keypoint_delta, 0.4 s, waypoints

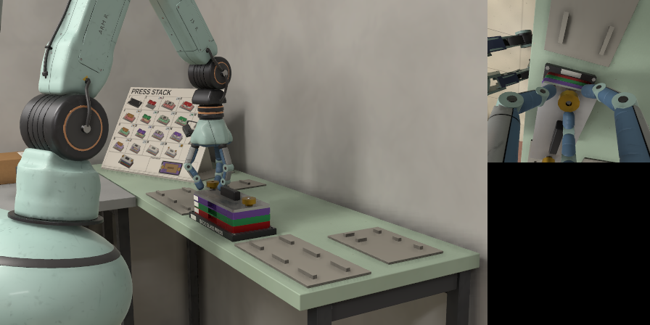R -76 293 1396, 0 100 0, 97 0 22, 41, tips 0 -28 147, 25 15 147, -25 15 146. Base. Camera 374, 0 17 98, 100 2 0

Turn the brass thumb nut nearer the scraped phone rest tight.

R500500500532500454468500546t500500500i500500500m500500500 B500500500
